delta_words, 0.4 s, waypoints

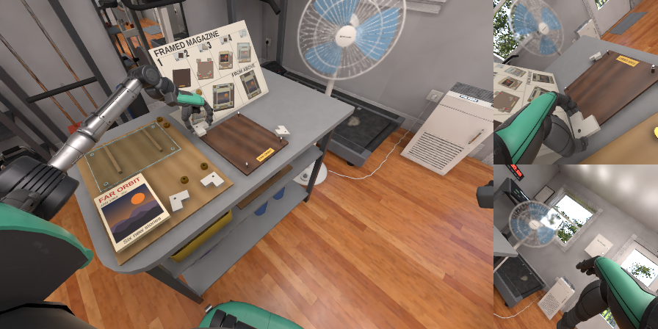R 461 293 255, 35 74 57, 28 -67 69, 96, tips 15 -12 123, 21 106 124, 4 106 125, -13 107 122, -28 104 102. L -176 420 550, 0 100 0, -78 0 -63, 46, tips 15 -16 124, 24 -77 125, 6 -77 125, -10 -42 56, -22 -41 51. Base. Head 19 42. Camera 1296, -3 75 66, 100 4 0

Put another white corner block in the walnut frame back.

R right 0t500500500i500500500m500500500r500500500l500500500 L right 16 down 12 away 23 tipaway 1 ccw 5 close 15t502479496i499510499m500510498r500500500l500500500 B500500500 E500499
